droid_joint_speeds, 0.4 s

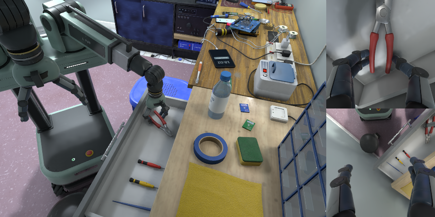R joints -23 112 194 0 -112 -67, 575 56 1010, 0 0 -100, 0 100 0, 126, tips 0 -75 146, 12 74 147, -12 74 147. L joints 29 77 60 0 -76 68, 458 401 673, 0 1 -100, 13 -99 -1, 48, tips 0 33 145, 12 -32 147, -12 -33 146. Torso joints 520. Camera 1044 130 1402, -62 32 -72, 46 89 0

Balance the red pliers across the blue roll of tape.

[0.00, 0.00, -0.001, 0.00, 0.00, 0.00, 0.00, 0.000, 0.000, 0.000, 0.000, 0.000, 0.000, 0.000, 0.000, 0.000, 0.01, 0.08, -0.003, 0.01, -0.09, -0.01, 0.74, 0.000, -0.016, -0.006, 0.000, 0.016, -0.005, 0.000, 0.014, -0.005, 0.000]
